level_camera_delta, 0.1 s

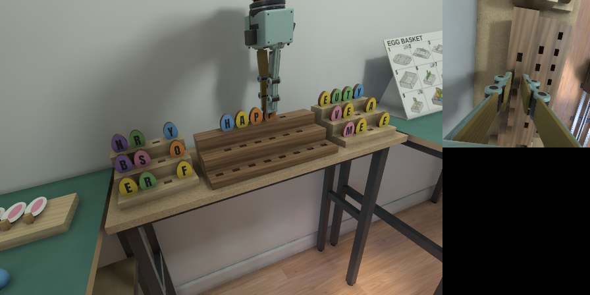R 123 198 662, 0 100 0, 32 0 -95, 21. Base. Camera 1144, -5 44 89, 99 11 0

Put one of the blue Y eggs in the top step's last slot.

R500490500 B500500500
